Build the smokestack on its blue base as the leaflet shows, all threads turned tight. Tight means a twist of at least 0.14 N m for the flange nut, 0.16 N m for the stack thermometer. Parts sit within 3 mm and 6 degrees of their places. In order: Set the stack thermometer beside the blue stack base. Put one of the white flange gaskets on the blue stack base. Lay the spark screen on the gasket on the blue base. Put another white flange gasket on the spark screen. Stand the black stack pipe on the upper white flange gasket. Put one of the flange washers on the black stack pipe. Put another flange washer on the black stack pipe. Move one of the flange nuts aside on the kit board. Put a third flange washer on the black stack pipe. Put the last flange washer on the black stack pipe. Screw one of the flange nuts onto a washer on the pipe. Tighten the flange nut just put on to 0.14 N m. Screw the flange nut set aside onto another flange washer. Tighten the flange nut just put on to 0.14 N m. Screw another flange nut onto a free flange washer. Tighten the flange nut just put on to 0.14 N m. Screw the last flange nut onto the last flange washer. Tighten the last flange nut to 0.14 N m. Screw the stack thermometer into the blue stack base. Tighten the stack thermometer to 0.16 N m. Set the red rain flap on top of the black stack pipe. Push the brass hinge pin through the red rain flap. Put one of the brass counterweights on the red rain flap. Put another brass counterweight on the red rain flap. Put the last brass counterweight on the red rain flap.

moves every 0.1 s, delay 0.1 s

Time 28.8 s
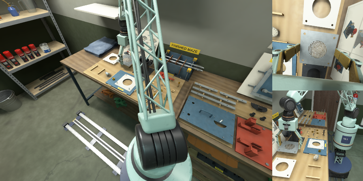C548 R479647488500600501554499584155e498488397

R502452459
R502469447
R503481438
R504493435
R505498434
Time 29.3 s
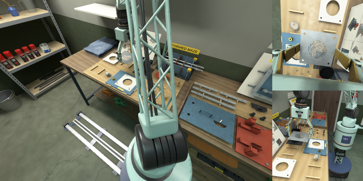C548 R481632460500600503554498584155e500467374

R504502434
R504506435
R503518440
R503532448
R502546463
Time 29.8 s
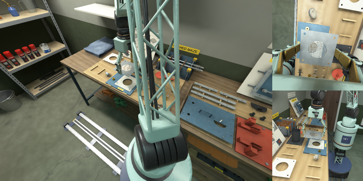C548 R483639429500600502554498584155e501459360

R502550478
R501540491
R500523497
R500509499
R500504500
